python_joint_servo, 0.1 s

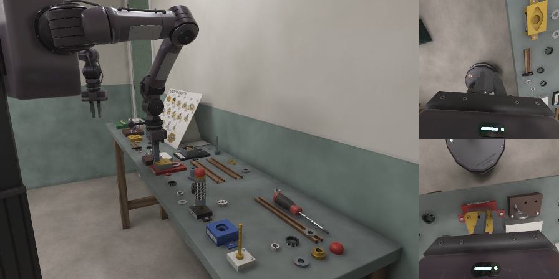R joints 97 17 -133 104 -48 -3 -164, 398 -87 48, 1 0 -100, 39 92 1, 14. L joints 96 80 -106 117 -81 -4 -4, 381 362 171, 0 0 -100, 77 -64 0, 18. Torso joints 850. Base. Camera -245 -999 411, 70 67 -26, 69 -72 -1
right.servo_j([1.697, 0.301, -2.330, 1.821, -0.835, -0.054, -2.860])
right.gripper.move(0.014)
left.servo_j([1.681, 1.398, -1.848, 2.039, -1.406, -0.064, -0.063])
left.gripper.move(0.018)
torso.move(0.850)
base.move(0.000, 0.000, 0.000)

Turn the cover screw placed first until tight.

right.servo_j([1.694, 0.300, -2.331, 1.817, -0.833, -0.055, -2.861])
right.gripper.move(0.000)
left.servo_j([1.681, 1.396, -1.848, 2.038, -1.406, -0.063, -0.063])
